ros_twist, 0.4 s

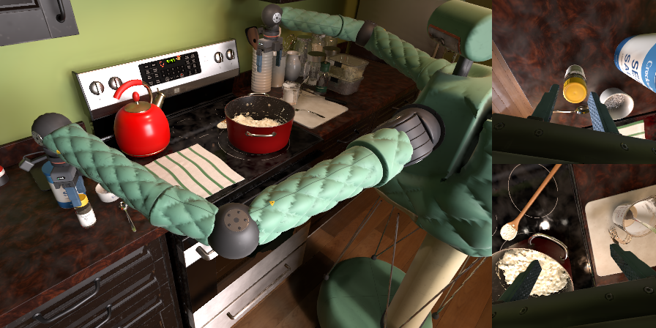R 778 52 1157, 0 0 -100, 0 -100 0, 110. L 623 968 1028, -1 0 -100, 86 -51 -1, 47. Camera -168 1075 1628, 59 -56 -59, -68 -74 2

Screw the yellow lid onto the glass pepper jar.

right_twist: {linear: {x: 0.004, y: 0.006, z: -0.002}, angular: {x: 0.00, y: 0.00, z: 0.00}}
right_gripper: {position: 0.110}
left_twist: {linear: {x: 0.000, y: 0.004, z: 0.008}, angular: {x: -0.01, y: 0.01, z: 0.07}}
left_gripper: {position: 0.014}
